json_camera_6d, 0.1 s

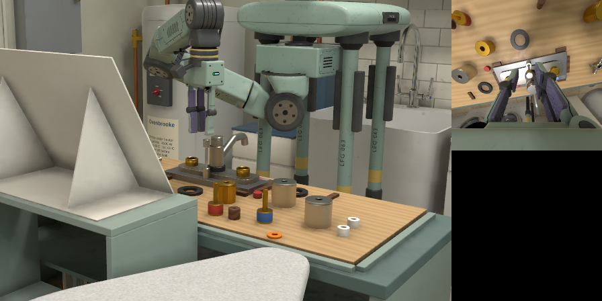R -51 -56 1417, -2 98 22, -65 -18 74, 30. Camera 412, 2 -98 -22
{"arm": {"position": [-0.051, -0.056, 1.417], "rotation": [-0.757, 0.131, -0.640, -0.653, -0.176, 0.737], "gripper": 0.030}}

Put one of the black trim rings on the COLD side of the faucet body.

{"arm": {"position": [-0.067, -0.046, 1.387], "rotation": [-0.795, 0.121, -0.595, -0.607, -0.183, 0.774], "gripper": 0.067}}
